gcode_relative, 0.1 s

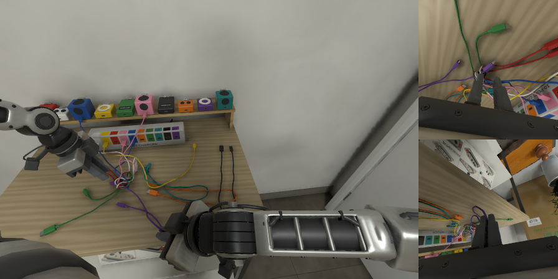R 221 197 73, -5 71 -70, -100 -7 0, 2. L 289 457 74, 20 -21 -96, 73 69 0, 19. Base. Head 25 42. Camera 116 35 506, 67 31 -67, 42 -91 0

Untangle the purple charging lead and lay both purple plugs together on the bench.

T1 G91 G1 X0.0 Y0.0 Z0.0 A0.0 B0.0 C0.0 S0.2
T2 G91 G1 X0.7 Y3.9 Z-2.3 A-0.6 B0.0 C-5.8 S19.1
